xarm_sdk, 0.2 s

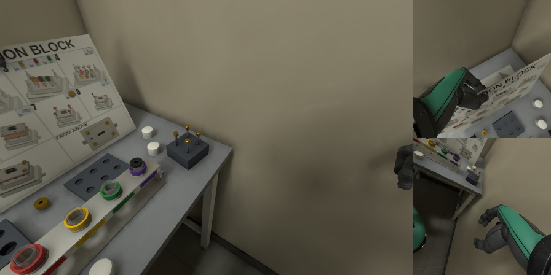R 276 -363 189, 0 0 -100, 87 49 0, 38, tips 15 20 124, 23 73 125, 7 74 125, -10 40 66, -22 39 60. L 641 342 263, -1 -47 -88, -69 -64 35, 0, tips 16 -36 124, 21 -48 125, 5 -48 123, -12 -46 121, -28 -49 109. Base. Head -10 27. Camera 192 -16 394, 75 -16 -64, -17 -98 4
right.set_servo_cartesian([275.9, -363.0, 188.8, 179.9, 0.0, 119.4])
right.set_gripper_position(339)
right.move_thumb(14.9, 20.0, 124.1)
right.move_index(23.5, 73.1, 125.5)
right.move_middle(6.8, 73.7, 124.9)
right.move_ring(-9.9, 40.2, 65.8)
right.move_little(-21.6, 39.1, 59.7)
left.set_servo_cartesian([641.3, 342.2, 262.9, 158.5, -18.7, -40.0])
left.set_gripper_position(0)
left.move_thumb(15.9, -36.3, 124.1)
left.move_index(21.2, -48.0, 124.9)
left.move_middle(4.8, -48.3, 123.0)
left.move_ring(-12.1, -46.4, 121.4)
left.move_little(-28.0, -48.8, 109.5)
base.move(0.0, 0.0, 0.0)
head.move(-10.0, 26.9)

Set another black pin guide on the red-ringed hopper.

right.set_servo_cartesian([275.6, -363.3, 188.7, 179.9, 0.0, 119.4])
right.set_gripper_position(340)
right.move_thumb(14.7, 20.2, 124.2)
right.move_index(23.4, 73.1, 125.5)
right.move_middle(6.7, 73.7, 124.8)
right.move_little(-21.4, 39.2, 59.8)
left.set_servo_cartesian([653.0, 356.5, 252.6, 158.5, -18.6, -40.1])
left.move_thumb(22.4, -74.6, 104.0)
left.move_index(17.6, -17.3, 105.0)
left.move_middle(4.1, -44.4, 120.8)
left.move_ring(-11.1, -41.5, 118.8)
left.move_little(-27.8, -48.7, 109.4)
base.move(0.1, 0.1, 0.0)
